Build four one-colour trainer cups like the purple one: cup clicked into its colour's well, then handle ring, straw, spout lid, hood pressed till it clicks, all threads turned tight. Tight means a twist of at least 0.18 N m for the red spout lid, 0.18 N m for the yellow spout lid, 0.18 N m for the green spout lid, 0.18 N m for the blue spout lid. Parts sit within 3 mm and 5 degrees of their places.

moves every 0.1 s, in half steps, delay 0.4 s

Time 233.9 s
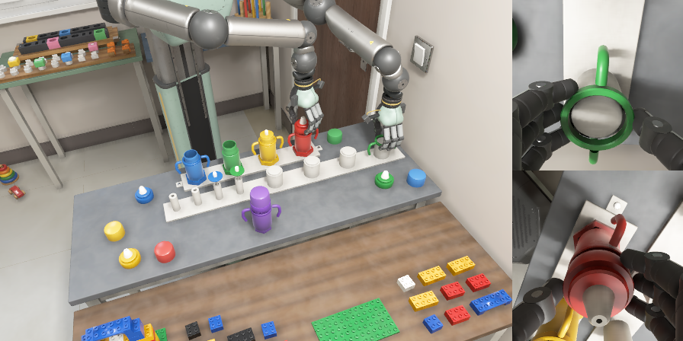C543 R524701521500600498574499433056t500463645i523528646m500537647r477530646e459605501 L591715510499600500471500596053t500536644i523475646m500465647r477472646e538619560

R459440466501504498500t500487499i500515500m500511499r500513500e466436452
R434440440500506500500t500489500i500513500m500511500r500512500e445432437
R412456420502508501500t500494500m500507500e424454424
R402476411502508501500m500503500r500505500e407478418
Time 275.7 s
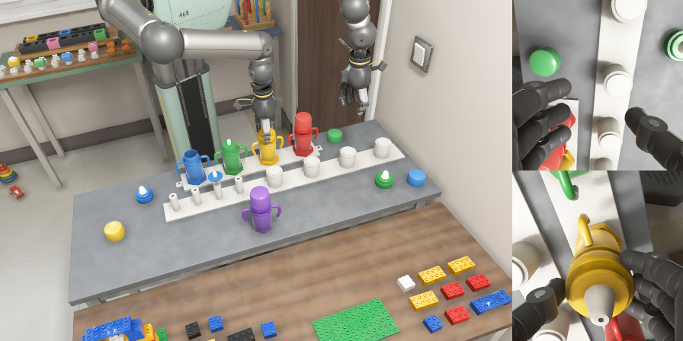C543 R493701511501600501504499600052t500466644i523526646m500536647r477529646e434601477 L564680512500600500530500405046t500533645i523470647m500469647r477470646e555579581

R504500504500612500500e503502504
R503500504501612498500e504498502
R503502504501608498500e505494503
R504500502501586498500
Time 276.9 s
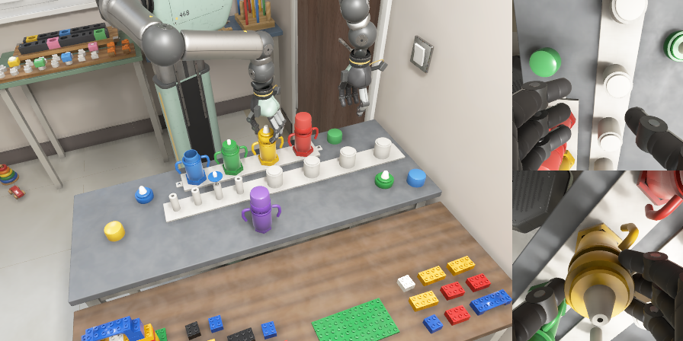C543 R493701512502600500589499455052t500466645i523526646m500535647r477528646e434603477 L564680512500600500530500405046t500533645i523470647m500469647r477470646e554579581

R499500502500474500500i500501500m500501500r500501500e507490504
R499500502500450500500t500500499i500502500m500501500r500501500
R500500500500426500500t500498500i500503500m500503500r500504500
R498498499500406500500t500494500i500509500m500507500r500510500e510474507
R498498499500398500500t500490500i500514500m500509499r500512500
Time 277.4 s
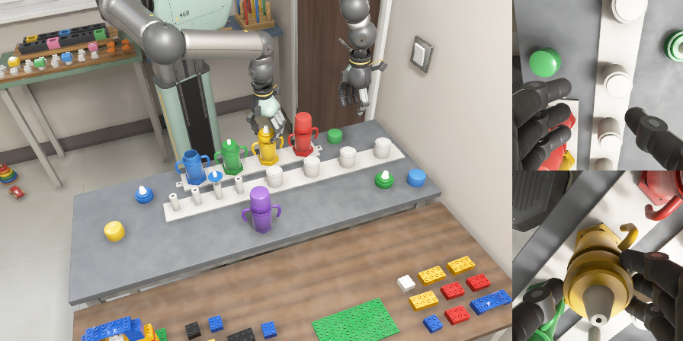C543 R494701512502600500591499458056t500463645i523527646m500537647r477529646e435602477 L564680512500600500530500405046t500533645i523470647m500469647r477470646e554579581

R497498501498398499500m500506499
R497498501500400500500t500496500i500508501m500502500e508470506
R497498501500398500500t500500501m500499500
R497498501501398498500t500502500
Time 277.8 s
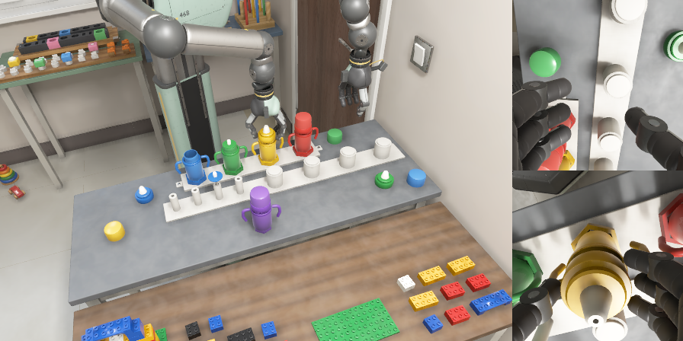C543 R494701512501600500598499517063t500459645i523532646m500541647r477535646e436598478 L564680512500600500530500405046t500533645i523470647m500469647r477470646e554579581

R497498501501398498500e510470512
R498498499498398499500t500501500m500499500
R497498501498402499500
R497498501500420500500
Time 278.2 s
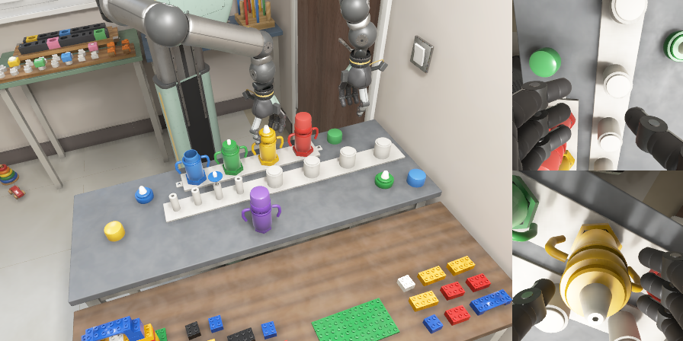C543 R494701512501600501558499581072t500454645i523543647m500544646r477542646e438592480 L564680512500600500530500405046t500533645i523470647m500469647r477470646e554579581

R497498501500442500500
R497498501500470500500
R496500500500490500500
hold
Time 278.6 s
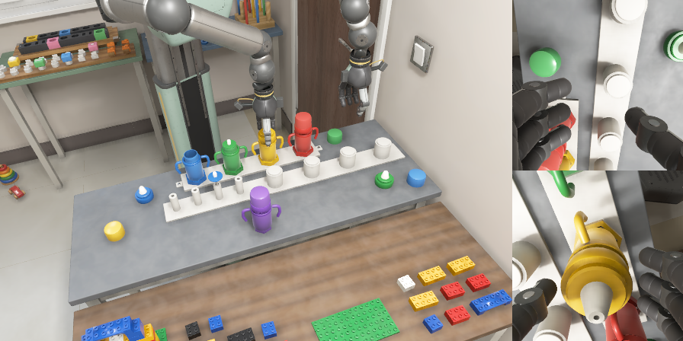C543 R494701512501600500487500599070t500455645i523543647m500544646r477542646e440585482 L564680512500600500530500405046t500533645i523470647m500469647r477470646e554579581

hold
Rt500502500i500498500m500498500r500498501
R496498500t500505500i500495500m500495500r500495501
Rt500509500i500492500m500491500r500491500
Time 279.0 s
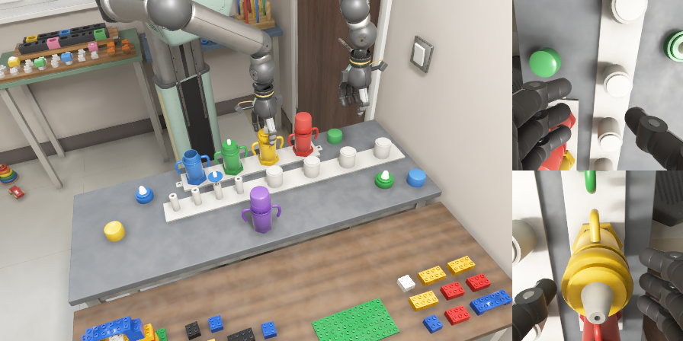C543 R494701512501600501467500595070t500455645i523543647m500543646r477542646e441583483 L564680512500600500530500405046t500533645i523470647m500469647r477470646e554579581

R496498498500506500500t500511500i500490500m500489500r500490500e500496500
R498498499500526500500t500505500i500495500m500495500r500495500e499504497
R497498501498550499500t500501500i500495500m500501500r500496500
R497500501498578499500t500517496i500492498m500490498r500492498
R497500501500598500500t500536487i500482495m500480495r500482495e492530489
R497500501501604498500t500547476i500476492m500471492r500476492
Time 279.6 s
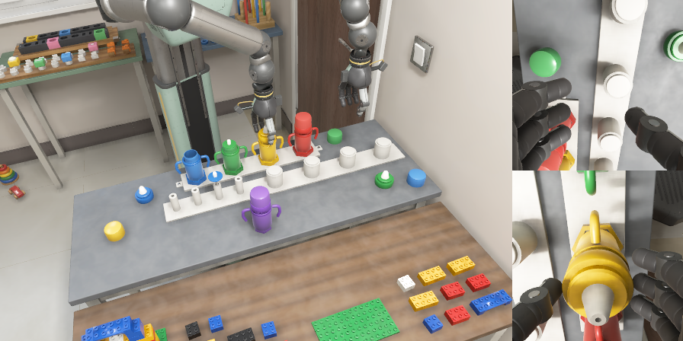C543 R493701512501600501469500595057t500462645i523536647m500536647r477535647e441583483 L564680512500600500530500405046t500533645i523470647m500469647r477470646e554579581

R498498504499606497500t500542480i500481494m500472493r500481494
R498498504498608499500t500538483i500481495r500482495e496528494
R500498504498608499500t500533487i500484496m500474494r500485496
R500498504498608499500t500530489i500486497m500476495r500486497
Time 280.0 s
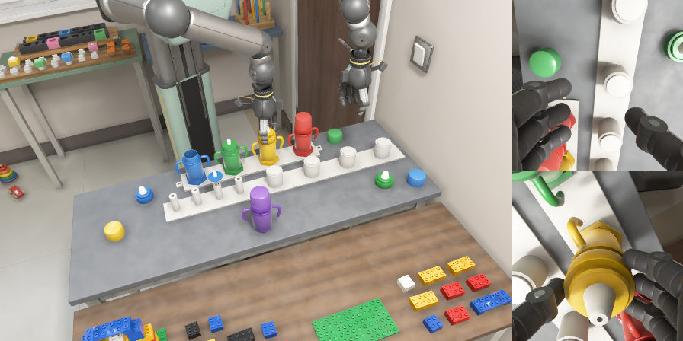C543 R493701511501600500524500597052t500466644i523529646m500536646r477528645e439588481 L564680512500600500530500405046t500533645i523470647m500469647r477470646e554579581

R501498503498608499500t500528491i500487498m500478496r500488498e499530497
R501498503498608499500t500527492i500489498m500479496r500489498
R502498501498606499500t500526493
R502498501500584500500t500525493i500490498m500481497r500490498e502520501
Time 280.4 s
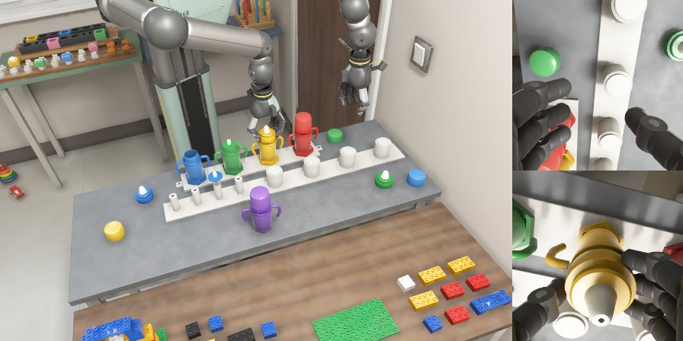C543 R493701511501600499587500549051t500468644i523528645m500536646r477527645e437594479 L564680512500600500530500405046t500533645i523470647m500469647r477470646e554578581

R500498500500560500500t500524493i500492498m500482497r500491498
R500498500498534499500t500523494i500494499m500483497r500491498
R497498496498516499500i500496499
Rt500522494i500498499
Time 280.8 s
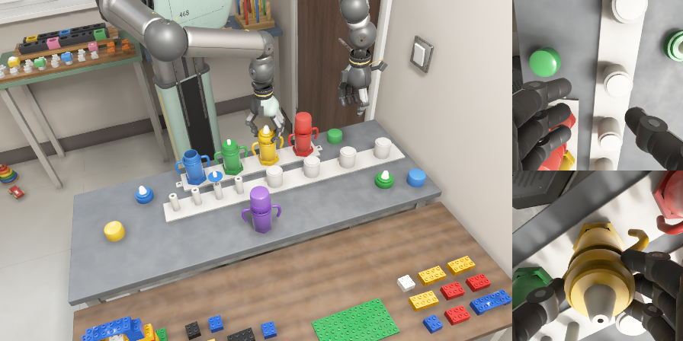C543 R493701512500600498595499470051t500466644i523528646m500536646r477527646e436601478 L564680512500600500530500405046t500533645i523470647m500469647r477470646e554579581

Rt500521495i500498500
Rt500516496i500499499m500488498r500492498
Rt500505499i500499500m500496500r500497500
Rt500499500i500499500m500501500r500501500
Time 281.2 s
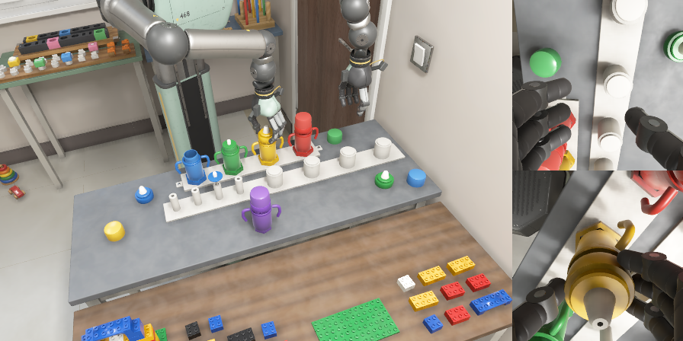C543 R494701512500600498584499445052t500466645i523525646m500536647r477529646e436603478 L564680513500600499530499405046t500533645i523470647m500469647r477470646e554579581

R497498496i500500501
Ri500501500m500501500r500501500
R496498498500500500500t500500499m500501500r500502500
Rt500498500i500503499m500503500r500504500
R498490499t500494500i500510500m500506500r500509500
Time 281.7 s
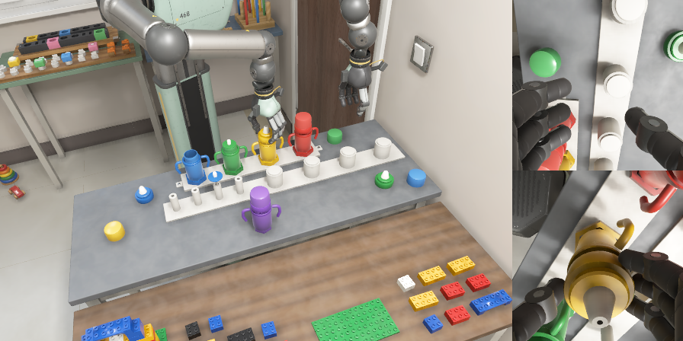C543 R493701512500600498583499444054t500464645i523526646m500536647r477530647e436603478 L564680512500600500530500405046t500533645i523470647m500469647r477470646e554579581

R497478501t500490500i500518500m500509500r500512500
R497456501t500487500i500518501m500511500r500513500e502452501
R497438501t500488500i500515500m500512500r500512500e501418503
R499426502503500499500t500493500i500508500m500508500r500509500e497416505
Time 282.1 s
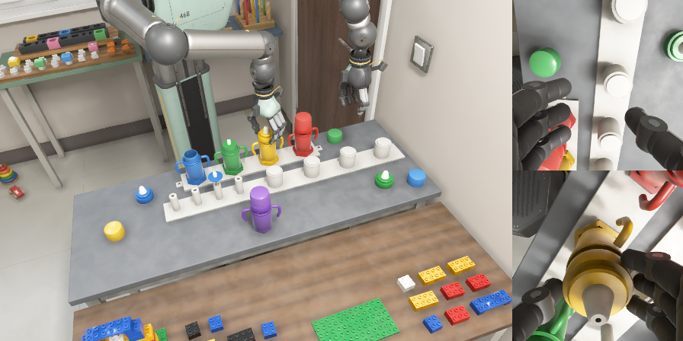C543 R493701511500600498583499444059t500462645i523529646m500538647r477532647e436603478 L564680512500600500530500405046t500533645i523470647m500469647r477470646e554579581

R496432503i500504500m500504500e490444502
R497448501m500500499e491466500
R496472500503500499500m500498500
R498488499
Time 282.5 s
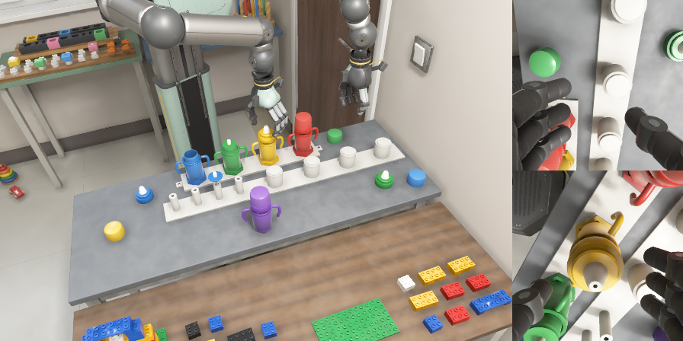C543 R493691511500600498583499444083t500450645i523548646m500551647r477547647e436592478 L564680512500600500530500405046t500533645i523470647m500469647r477470646e554578581

R497496501502500501500
Rm500499500
hold
hold
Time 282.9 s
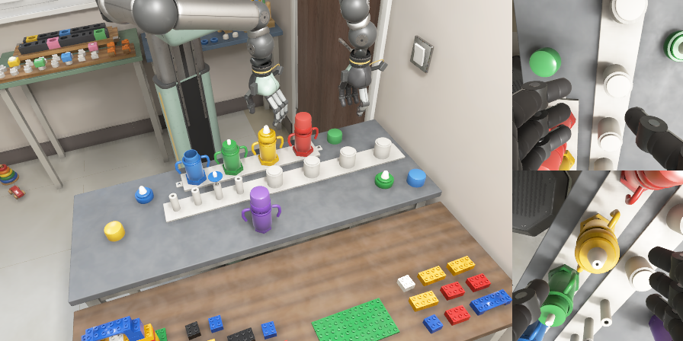C543 R493681511501600500583499444085t500449645i523550646m500552647r477550647e433583478 L564680512500600500530500405046t500533645i523470647m500469647r477470646e554579581

hold
B501500497
B502500488
B504500475
B506500462
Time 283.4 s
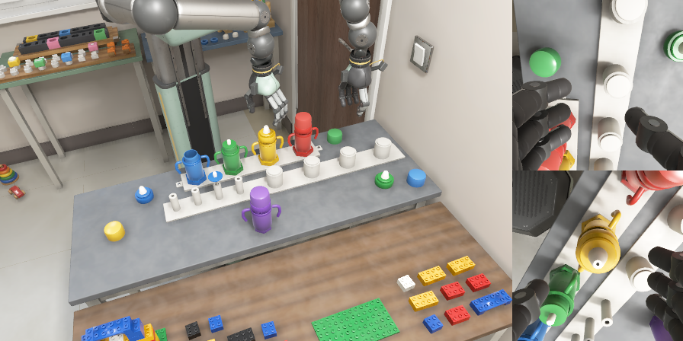C543 R493681512500600500583500444084t500448645i523550646m500551647r477550647e433583478 L564680512500600500530500405046t500533645i523470647m500469647r477470646e554579581

L495498497500500500500 B508499451
B510499443
B511499435
B512499429
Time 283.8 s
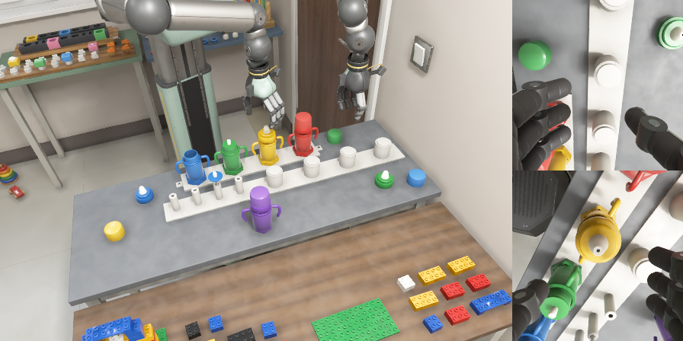C543 R490681507500600500580500440084t500448645i523550646m500551647r477550647e429583477 L560680504500600499525499403046t500533645i523470647m500469647r477470646e554579575

B512499425
B512499426
B512499429
B511499434
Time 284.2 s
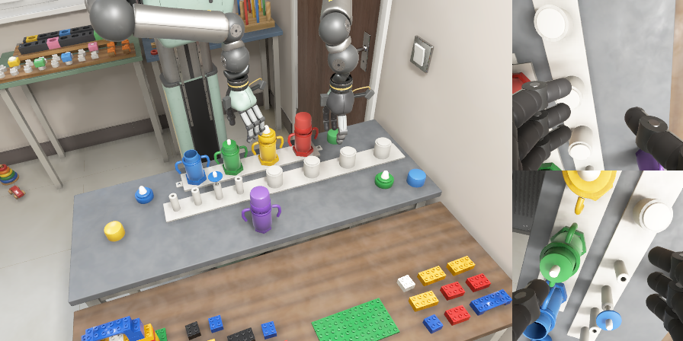C543 R473681492500600500567500426084t500448645i523550646m500551647r477550647e410583474 L542680476500600499506499400046t500533645i523470647m500469647r477470646e550579550

B509499441
B508499449
B507500461
B505500472
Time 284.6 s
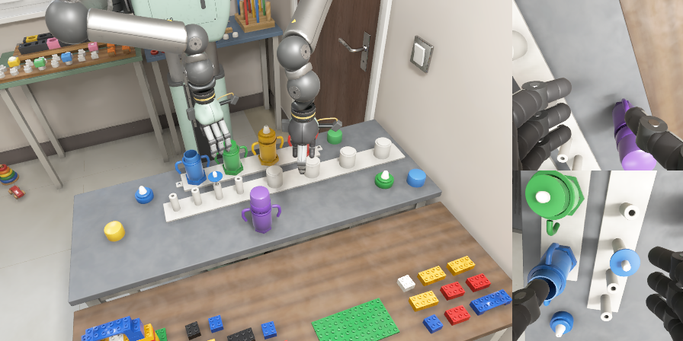C543 R451681479500600500549500413084t500448645i523550646m500551647r477550647e385583475 L514680448500600500484500401046t500533645i523470647m500469647r477470646e538579518

B502500485
hold
hold
hold
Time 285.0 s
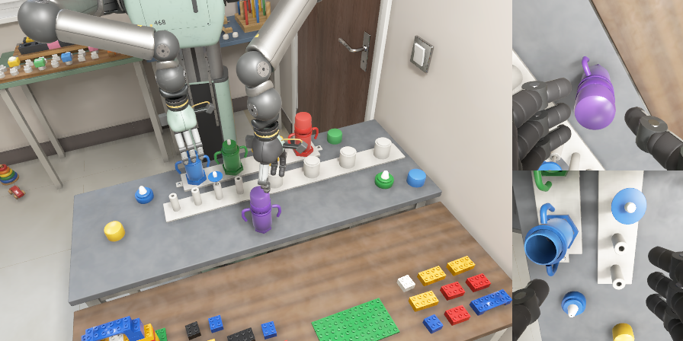C543 R435681473501600500536500407084t500448645i523550646m500551647r477550647e368583480 L493680434500600500470500405046t500533645i523470647m500469647r477470646e526579497

hold
hold
R513510497500496500500t500502500i500498500m500498500r500499500 L508498506500492500500t500502500i500498500m500498500r500497500
R532526494500492500500t500505500i500494500m500495500r500495500 L524498514500480500500t500505500i500494500m500495500r500494500
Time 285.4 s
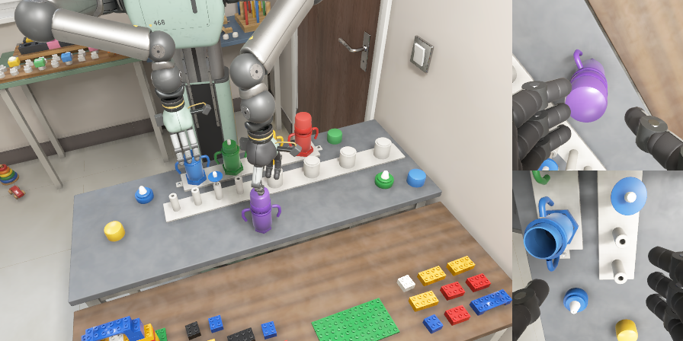C543 R433681473500600500535500406084t500448645i523550646m500551647r477550647e365583481 L491680433500600499469499405046t500533645i523470647m500469647r477470646e524579494

R564548489500488500500t500508500i500491500m500492500r500492500 L555498529500460500500t500509500i500491500m500491500r500491500
R584564484500482500500t500511500i500489500m500490500r500489500 L586498543500438500500t500511500i500489500m500489500r500489500
R572556485500484500500i500489500m500489500r500488500 L608498552500422500500t500512500i500488500m500488500r500488500
R547534492498490499500t500507500i500488500m500488500r500488500 L621498558500412500500t500512500i500488500m500488500r500488500
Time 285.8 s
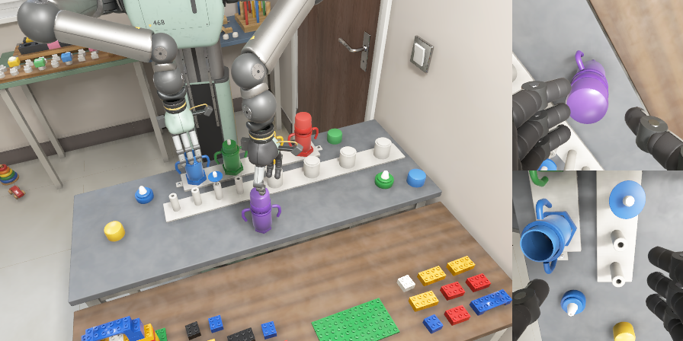C543 R436683472500600500536500407083t500449645i523549646m500550647r477550647e367584480 L493680433500600500473499404047t500533645i523469647m500468646r477469646e524579495

R517514497t500506500i500488500m500488500r500488500 L622496561500410500500t500513500i500488500m500488500r500488500e580514569
Rt500508500i500488500m500488500r500488500 L617496561501410498500e570514571
R495498502t500510500i500495500m500490500r500495500 L615504560501410498500e562522569
Rt500511500i500495500m500495500r500495500 L618518559501408498500e554528567
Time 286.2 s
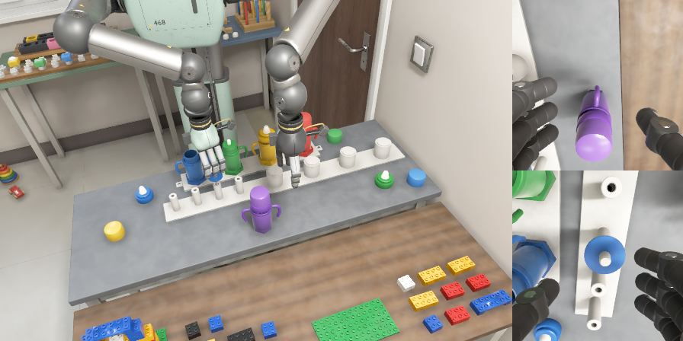C543 R451695469500600501546501411062t500459645i523537646m500539647r477538647e383592481 L513680443499600500523500403070t500544645i523456647m500456647r477456646e540581504

Rt500501500i500499500m500499500r500498500 L624546560501408498500e547538563
Rt500504499i500495499m500497499r500495499 L624572560501408498500e538544557
Rt500502500i500498500m500498500r500497500 L620588560500410500500e527544545
Rt500505500e502496501 L618596559499412497500
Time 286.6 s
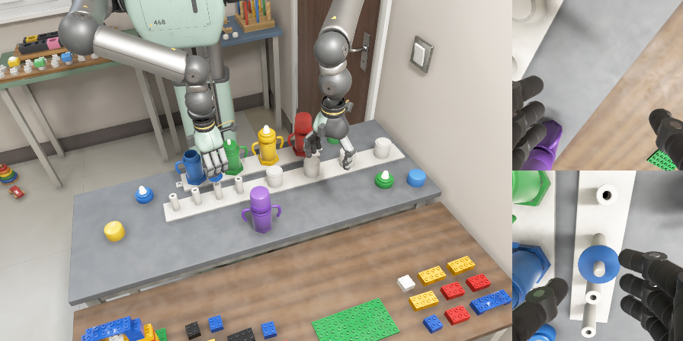C543 R452696469500600500547500412041t500467645i523526647m500525647r477527647e386594481 L539681456499600499580500439090t500555645i523447647m500447647r477447646e557584521

L607590554499418497500
Rt500501500m500499500r500499500 L589576546499430497500
Rt500504499i500497499m500497499r500498499 L560550532498452499500
Rt500500501i500501500m500500499r500501500 L533528519498474499500
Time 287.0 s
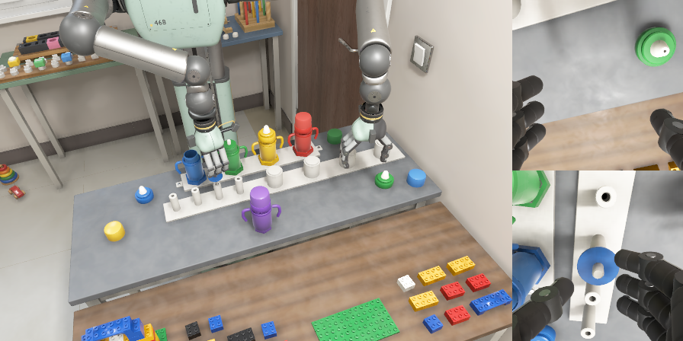C543 R453696469500600500547500412034t500471645i523523646m500523646r477523646e386594481 L567698469499600500600501506091t500555645i523446647m500446647r477447646e566593534

Rt500503500i500499500m500499500r500499500 L512508508498490499500
Rt500501501i500501501m500502501r500501501
Rt500501500r500501500
hold
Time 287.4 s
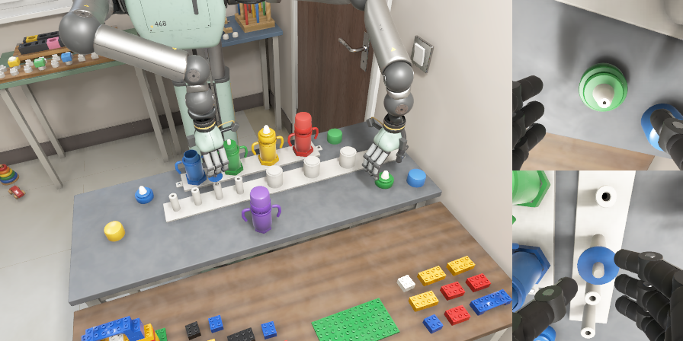C543 R453696469500600500547500412030t500474644i523522646m500522646r477522646e386593481 L585713477500600500587500549091t500555645i523446647m500446647r477447646e568602539

hold
hold
L499496502
hold
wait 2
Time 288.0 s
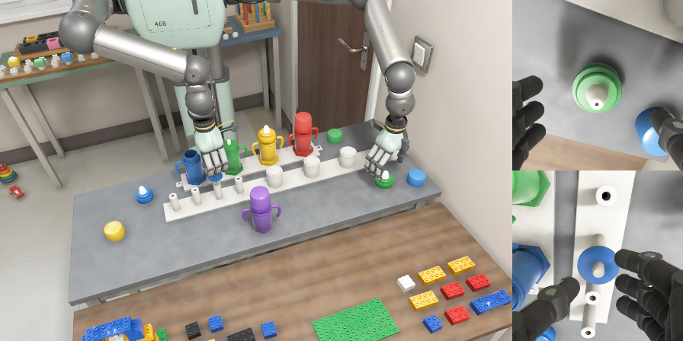C543 R452696469500600500547500412030t500475645i523523647m500523647r477523646e386593481 L586714478500600500586500552091t500555645i523446647m500446647r477447646e568603539

R496508503t500504500i500496500m500496500r500497500 L496520503t500495500i500503500m500503500r500504500
R498518504501500498500t500505500i500494500m500494500r500495500 L496542503501500498500t500491500i500507500m500507500r500507500
R499522502t500505500i500494500 L496552503t500489500i500510500m500510500r500511500e487536476
R499522502t500505500i500494500m500494500r500495500 L497552501t500490500i500511500m500511500r500511500e487536478
R499516502t500505500i500494500m500494500r500495500 L497538505i500511500m500512500r500512500
R498508504t500505500i500494500m500494500r500495500 L496518503t500495500i500512500m500512500r500512500
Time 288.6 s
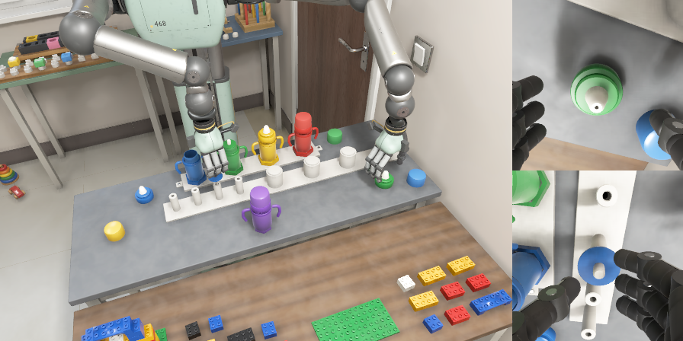C543 R452697469500600500547500412027t500477645i523521647m500521647r477522646e386594481 L586717478500600500586500552088t500554645i523448647m500448647r477448646e568604539

Rt500505500i500494500m500494500r500495500 L497504501t500495500i500512500m500512500r500512500
Rt500505500i500494500m500494500r500495500 Lt500493500i500511500m500511500r500510500
Rt500503500i500494499m500499499r500495500 L498498504t500491500i500505500m500505500r500505500
Rt500500499i500494499m500499499r500495500 Lt500499500i500501500m500501500r500501500
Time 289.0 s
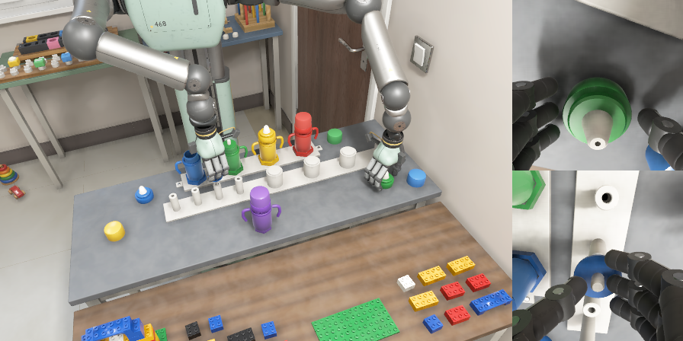C543 R453702468501600501547500412014t500482645i523514647m500514647r477516647e386597481 L586727478500600500586499552065t500544645i523460647m500461647r477461646e566610535

Rr500495500 Lt500497499i500500499m500503499
Rr500495500 Lt500495499i500502499m500506499r500502500
Rt500502500i500501500r500500499 Lt500492498i500503499m500507498r500503499
Rt500506499i500499500m500497499r500500499 Lt500492499m500507499
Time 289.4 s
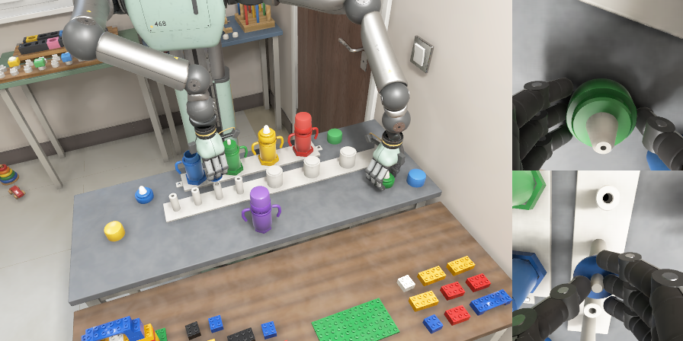C543 R453702469501600501547500412009t500485645i523508647m500512647r477511647e386597481 L586728477501600500586500552054t500539645i523471647m500468647r477471646e565610534

Rt500509497i500498499m500495498r500499499 Lt500491499i500504500m500508499r500503499
Rt500509497i500497499m500494498r500498499 Lm500509499r500503500
Ri500497499m500493498r500497499 Lm500510498
Rm500492497 Lm500511498
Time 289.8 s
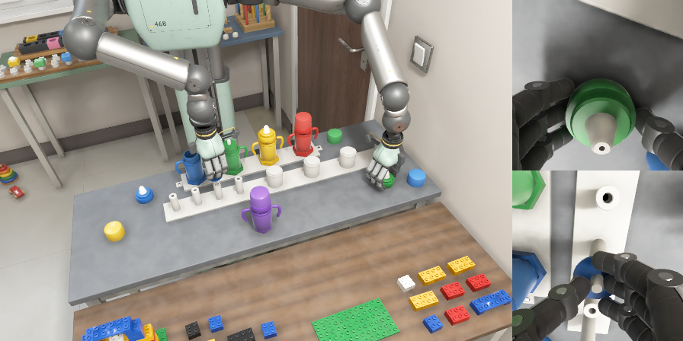C543 R453702469501600501547500412010t500485645i523505646m500512647r477507646e386597481 L586728478500600500586500552053t500538645i523473646m500467647r477473646e566610534

Ri500498499m500491497
hold
Rr500499500
R497488501
R497474501
R498448504
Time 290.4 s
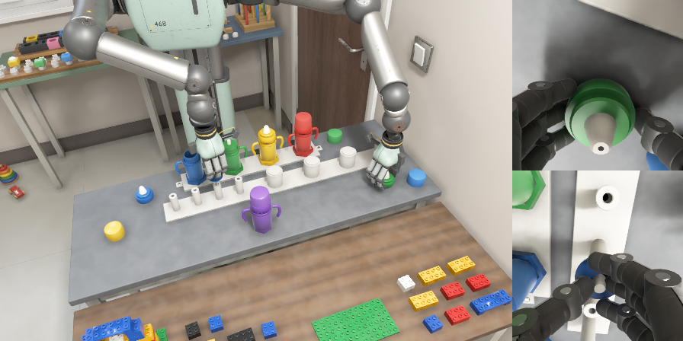C543 R453702469501600501547500412007t500488644i523501645m500513647r477504645e386597481 L586728478500600500586500552053t500538645i523474646m500467647r477475646e566610534

R498422504
R496402503e488438505
R491396509500496500500e485432508
R475402528500486500500e474424512
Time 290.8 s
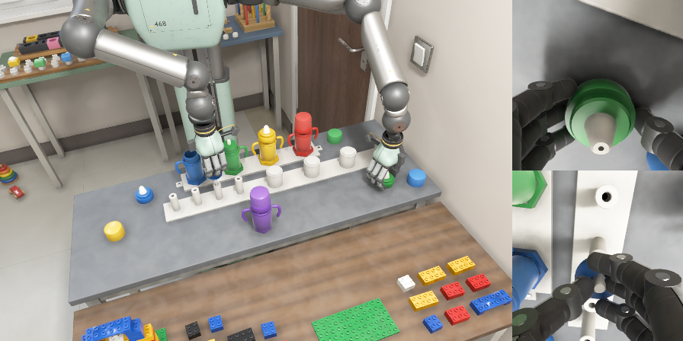C543 R452698469501600501547500412007t500488644i523501645m500513647r477504645e386596481 L586728477500600500586500552053t500538645i523474646m500468647r477475646e566610534

R454416551502478501500e456418516
R432444573502466501500e437440513
R418470589500458500500e430468510
R427488580500462500500m500490496e440482508
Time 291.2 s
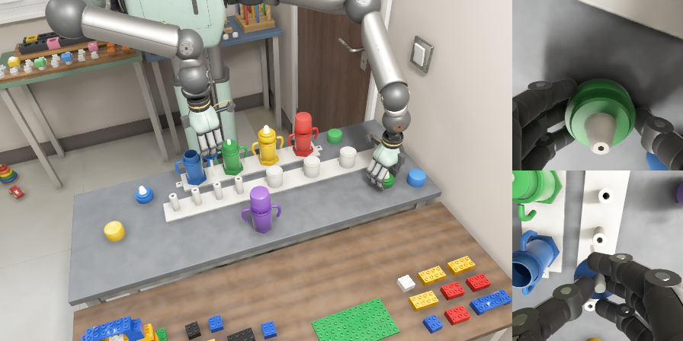C543 R451677470502600500550499413007t500489644i523501645m500513647r477503645e382583482 L586728478500600500586500552053t500538645i523474646m500468647r477475646e566610535

R445498560502470501500
R469516536502482501500
R487534516
R495562506502498501500
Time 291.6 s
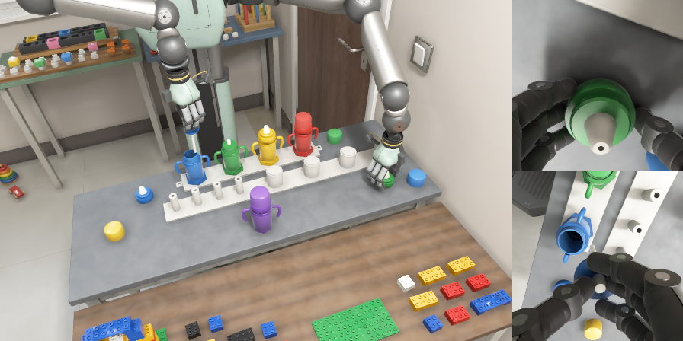C543 R437666486501600500570499429007t500489644i523501645m500513647r477503645e368570485 L586728478500600500586500552053t500538645i523474646m500468647r477475646e566610534

R496584503
R496592503e522558482
R498584504e519562485
R498558504e510554489
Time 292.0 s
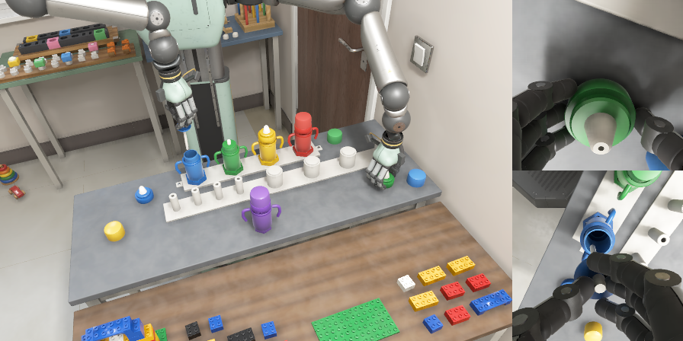C543 R431672492501600500578499437007t500489644i523501645m500513647r477503645e362571485 L586728478500600500586500552053t500538645i523474646m500468647r477475646e565610534

R496532503
R499512502
R499502502
hold
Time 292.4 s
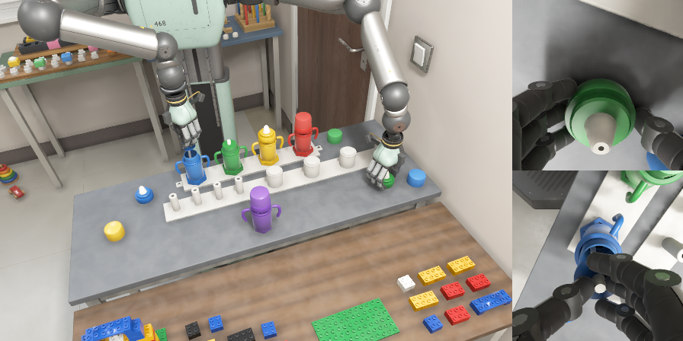C543 R431691493500600501578500438007t500489644i523501645m500513647r477503645e366584481 L586728477500600500586500552053t500538645i523474646m500468647r477475646e565610534

hold
R496502503495500497500
R496508504492500494500
R496512504494500495500
R496514503
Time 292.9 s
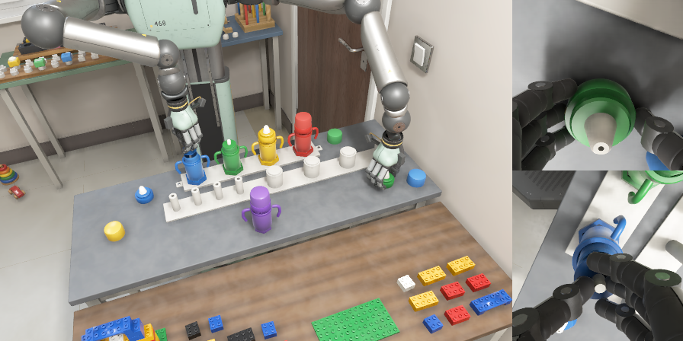C543 R431694492501600501578500438007t500489644i523501645m500513647r477503645e366588480 L586728478500600500586500552053t500538645i523474646m500468647r477475646e565610534

R499512502
R499508502t500505498m500489496
hold
R499500502
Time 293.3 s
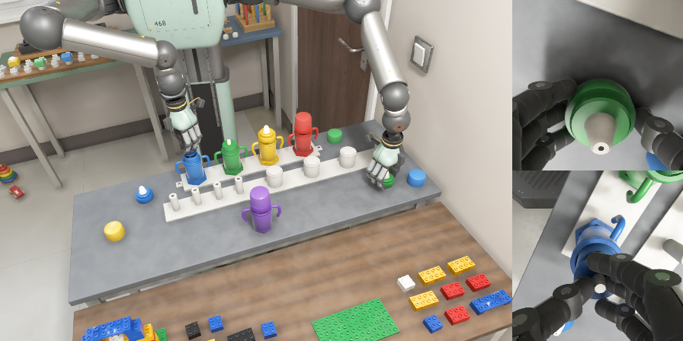C543 R431695492504600497578495438007t500489644i523501645m500513647r477503645e365589480 L586728478500600500586500552053t500538645i523474646m500468647r477475646e565610534

hold
hold
Rt500504499m500492497 L495488502t500487498i500505498m500512498r500504498
Rt500501500m500497499 L489474504t500471492i500513496m500520495r500512496
